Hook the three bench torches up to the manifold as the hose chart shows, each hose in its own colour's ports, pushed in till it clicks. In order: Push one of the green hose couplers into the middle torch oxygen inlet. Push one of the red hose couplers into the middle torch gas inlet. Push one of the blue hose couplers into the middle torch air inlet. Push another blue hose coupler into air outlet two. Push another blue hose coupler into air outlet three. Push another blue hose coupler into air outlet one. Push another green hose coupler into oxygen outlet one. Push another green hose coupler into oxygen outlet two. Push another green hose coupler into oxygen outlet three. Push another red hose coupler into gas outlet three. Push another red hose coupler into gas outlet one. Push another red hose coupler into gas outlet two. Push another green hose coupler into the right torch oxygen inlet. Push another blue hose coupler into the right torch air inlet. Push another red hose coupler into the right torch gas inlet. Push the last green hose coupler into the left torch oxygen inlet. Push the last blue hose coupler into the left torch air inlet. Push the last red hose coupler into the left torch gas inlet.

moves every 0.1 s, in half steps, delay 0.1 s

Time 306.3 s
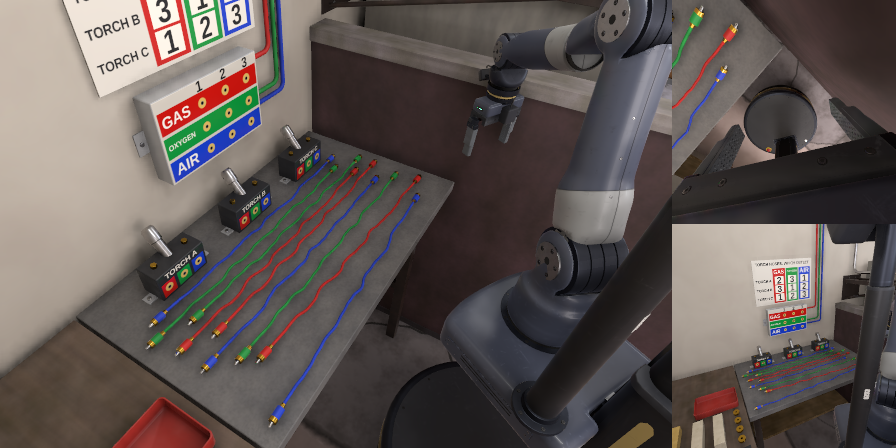C543 R598645470500600501587500550110e607547396

hold
B501500504
B504501515
R500500500 B509501529
B513502543
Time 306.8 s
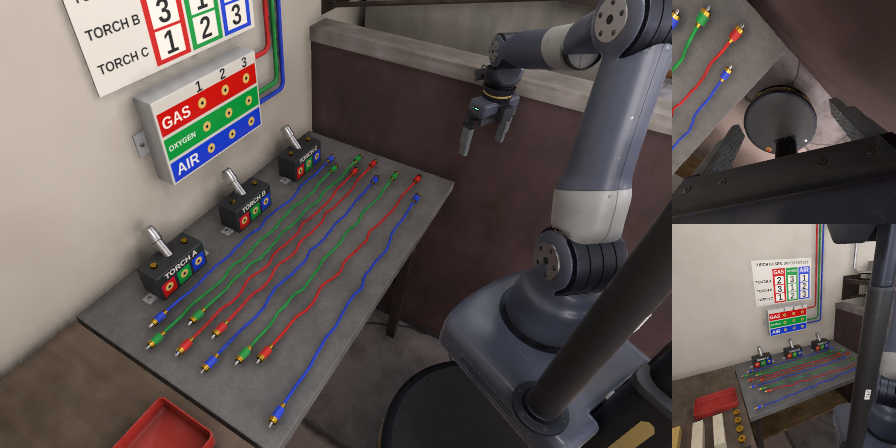C543 R592645471500600501584500554110e604547397

B516502555
B519503564
B520504569
B521504572
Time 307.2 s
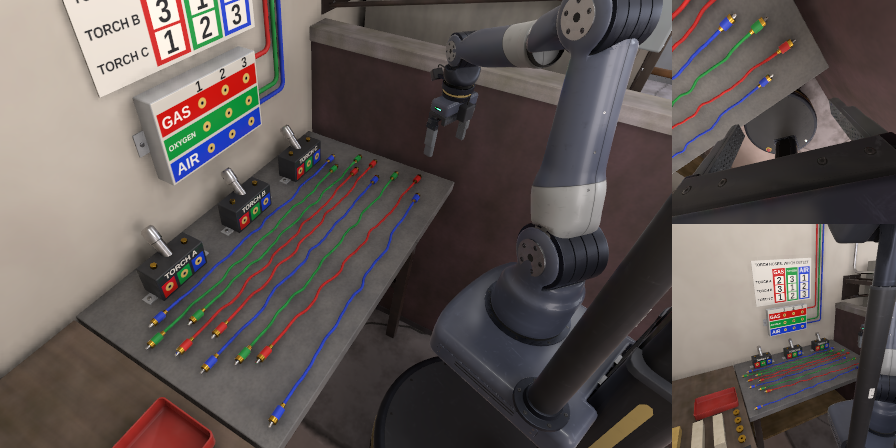C543 R566645470500600500573500568110e591547400

B521503572
B519503567
B517503559
B515503550
